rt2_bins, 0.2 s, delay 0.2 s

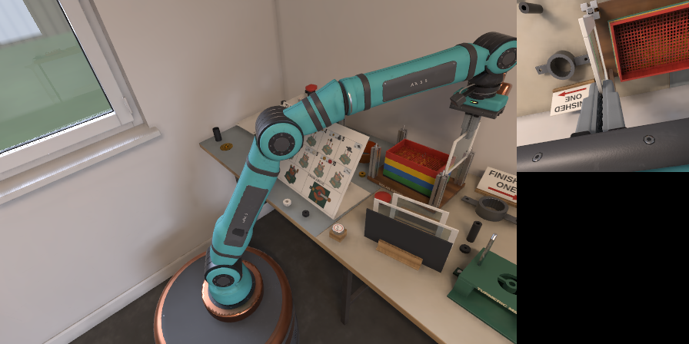R 791 -359 257, 1 0 -100, -9 100 0, 3. Base. Camera -32 -697 754, 33 73 -60, 85 -51 -15

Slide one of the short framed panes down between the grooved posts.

0 128 128 109 128 128 128 247 128 128 128
